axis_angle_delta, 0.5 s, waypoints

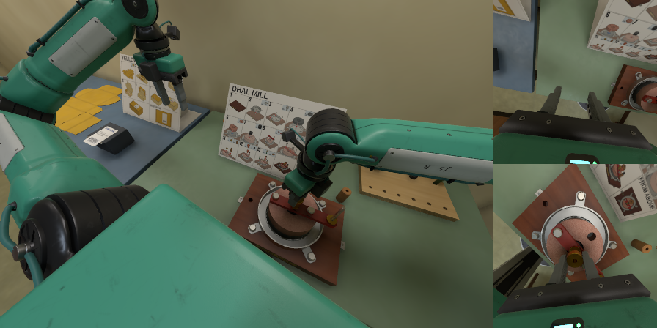R 369 50 159, 0 0 -100, 94 -34 0, 30. L 368 460 300, 0 0 -100, 17 -99 0, 53. Base. Camera 118 45 547, 54 36 -76, 56 -83 0

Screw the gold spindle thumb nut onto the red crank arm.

right position: 0.0 0.0 -0.9; rotation: 0.38 -0.03 -0.93 0.8; gripper: 0.0
left position: 0.0 0.0 0.0
base: 0.0 0.0 0.0
